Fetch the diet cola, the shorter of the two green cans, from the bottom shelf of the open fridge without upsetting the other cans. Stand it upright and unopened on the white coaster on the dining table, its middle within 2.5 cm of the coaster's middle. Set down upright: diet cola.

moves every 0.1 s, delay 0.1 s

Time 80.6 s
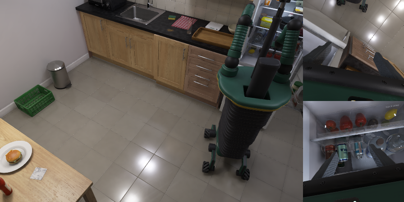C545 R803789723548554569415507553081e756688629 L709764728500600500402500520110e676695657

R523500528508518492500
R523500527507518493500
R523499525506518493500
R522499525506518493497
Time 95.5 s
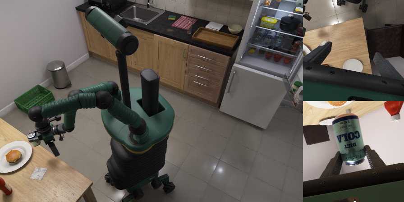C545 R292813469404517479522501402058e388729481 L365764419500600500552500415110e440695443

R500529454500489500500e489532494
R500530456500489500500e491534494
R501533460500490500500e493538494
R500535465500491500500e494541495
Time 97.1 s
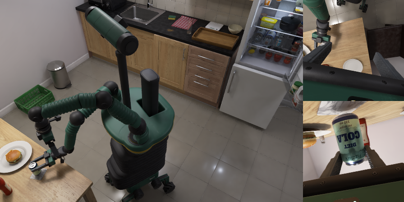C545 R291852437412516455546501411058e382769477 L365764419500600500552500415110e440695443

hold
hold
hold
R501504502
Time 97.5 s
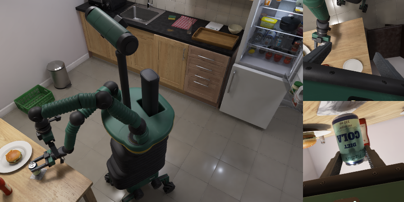C545 R291852437412516455546501411058e382769477 L365764419500600500552500415110e440695443

R501511502
R501512502
R501508502
R501503501
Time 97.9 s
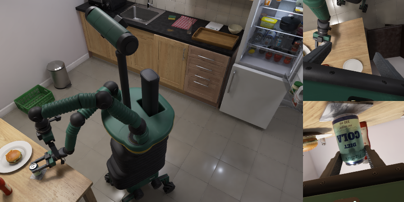C545 R291856438412516455546501411058e381773478 L365764419500600500552500415110e440695443

hold
hold
hold
R501501501501500499530
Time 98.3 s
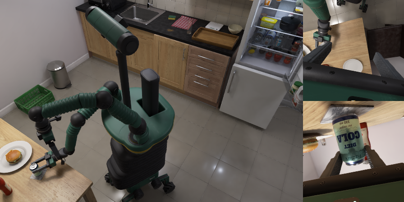C545 R291857438412516455546501411058e381775479 L365764419500600500552500415110e440695443

hold
hold
R501498500
hold
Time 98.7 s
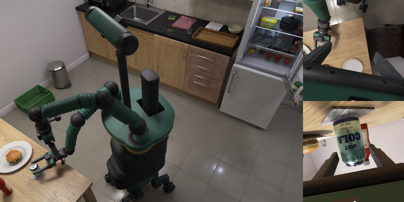C545 R291858438412517455546501411087e381774479 L365764419500600500552500415110e440695443

hold
R503497501
R511493506
R521488511
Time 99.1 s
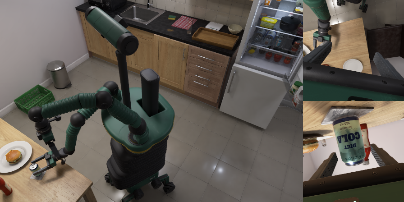C545 R292857438412517455546501411088e381774478 L365764419500600500552500415110e440695443

R528483515e501477496
R531479516e499474498
R531475516
R531471515e502469499
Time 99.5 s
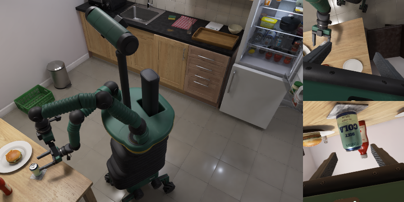C545 R303851444412517455546501411088e382765477 L365764419500600500552500415110e440695443

R530468515
R527468514
R517478509499500501500
hold
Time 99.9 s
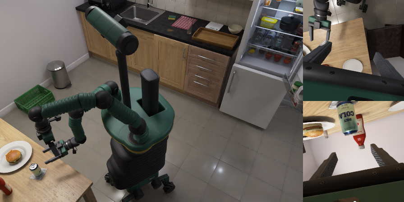C545 R315839450413517455546501411088e385751476 L365764419500600500552500415110e440695443

R501498501
hold
hold
hold
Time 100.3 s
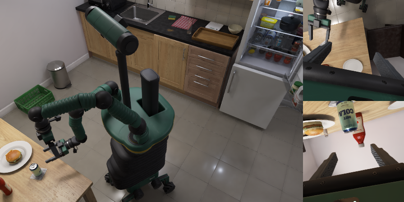C545 R315838450412517455546501411088e385749476 L365764419500600500552500415110e440695443

hold
hold
hold
hold
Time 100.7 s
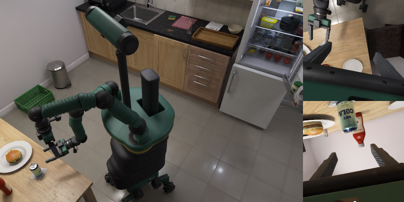C545 R315838450412516455546501411088e385749476 L365764419500600500552500415110e440695443

hold
hold
hold
hold
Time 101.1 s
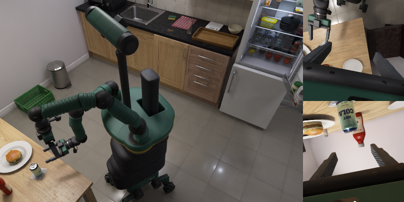C545 R315838450412516455546501411088e385749476 L365764419500600500552500415110e440695443

done
